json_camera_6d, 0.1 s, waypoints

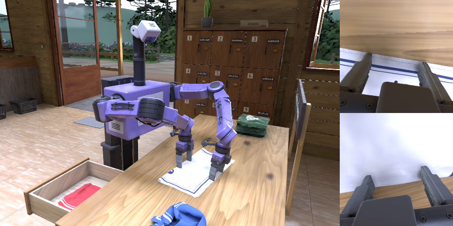R 75 255 1238, -1 96 28, -59 22 -78, 84. L 221 288 1135, -14 92 37, -59 22 -78, 83. Base. Camera 1414, 2 -96 -29
{"right": {"position": [0.075, 0.255, 1.238], "rotation": [0.807, 0.169, -0.566, -0.590, 0.220, -0.776], "gripper": 0.084}, "left": {"position": [0.221, 0.288, 1.135], "rotation": [0.797, 0.323, -0.511, -0.588, 0.221, -0.778], "gripper": 0.083}, "base": [0.000, 0.000, 0.000]}

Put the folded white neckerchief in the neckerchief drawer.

{"right": {"position": [0.075, 0.259, 1.238], "rotation": [0.807, 0.172, -0.565, -0.590, 0.216, -0.778], "gripper": 0.074}, "left": {"position": [0.222, 0.292, 1.136], "rotation": [0.798, 0.323, -0.509, -0.587, 0.224, -0.778], "gripper": 0.073}, "base": [0.000, 0.000, 0.000]}
